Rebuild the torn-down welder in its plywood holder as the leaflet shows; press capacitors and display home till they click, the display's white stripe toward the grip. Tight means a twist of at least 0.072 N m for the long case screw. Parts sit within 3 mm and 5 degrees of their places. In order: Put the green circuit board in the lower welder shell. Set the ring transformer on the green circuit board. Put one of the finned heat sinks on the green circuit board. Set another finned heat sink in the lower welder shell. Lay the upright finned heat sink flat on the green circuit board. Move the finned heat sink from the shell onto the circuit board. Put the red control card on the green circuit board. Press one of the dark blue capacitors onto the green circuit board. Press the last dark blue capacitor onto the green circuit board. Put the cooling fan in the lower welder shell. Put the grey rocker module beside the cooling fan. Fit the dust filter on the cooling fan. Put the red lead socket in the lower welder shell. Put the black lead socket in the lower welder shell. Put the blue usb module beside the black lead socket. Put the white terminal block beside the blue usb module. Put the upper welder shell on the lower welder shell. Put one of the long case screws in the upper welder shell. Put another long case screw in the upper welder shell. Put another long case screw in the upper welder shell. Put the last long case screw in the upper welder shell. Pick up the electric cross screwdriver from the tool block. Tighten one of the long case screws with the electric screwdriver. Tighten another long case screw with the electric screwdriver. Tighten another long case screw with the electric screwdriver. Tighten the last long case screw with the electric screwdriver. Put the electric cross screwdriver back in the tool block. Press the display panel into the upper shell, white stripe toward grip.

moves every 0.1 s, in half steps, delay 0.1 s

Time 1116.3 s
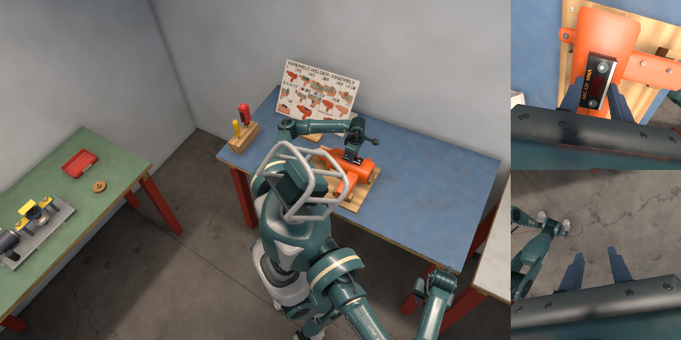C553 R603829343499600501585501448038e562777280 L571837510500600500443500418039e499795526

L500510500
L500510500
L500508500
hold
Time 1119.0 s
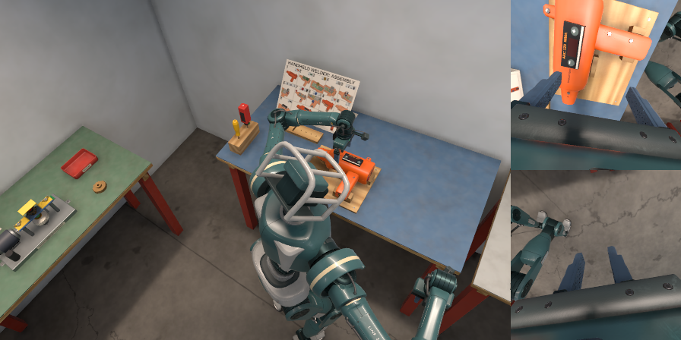C553 R603829343499600501585501448038e562778280 L556815501500600500443500418107e490782530

L456458476e475466501
L474486485
L490510493
L498516499
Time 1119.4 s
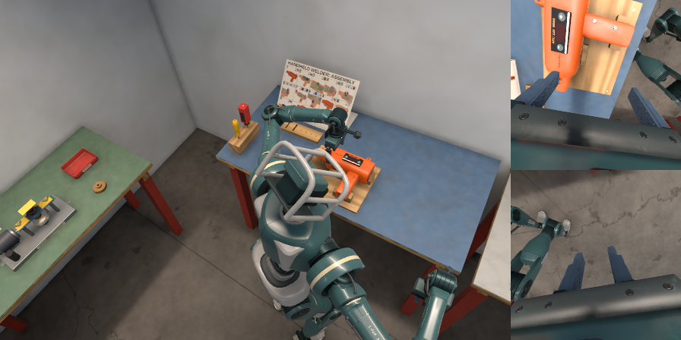C553 R603829343499600501585501448038e562777280 L548807497500600500443500418110e484776530

hold
hold
hold
hold
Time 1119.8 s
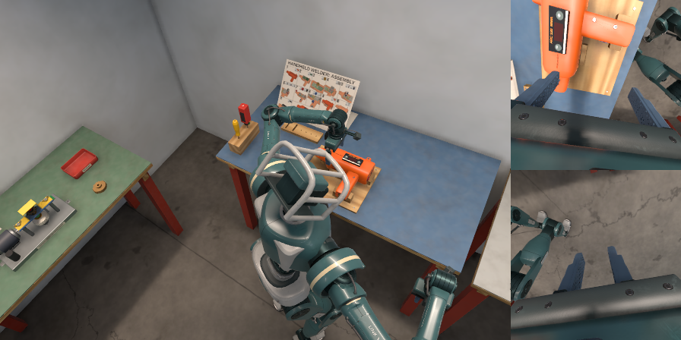C553 R603829343499600501585501448038e562777280 L548809497500600500443500418110e484776530

hold
hold
hold
hold
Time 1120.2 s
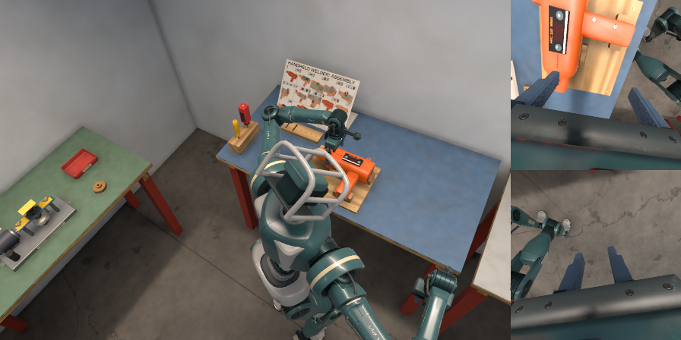C553 R603829343499600501585501448038e562777280 L548809497500600499443499418110e484776530

hold
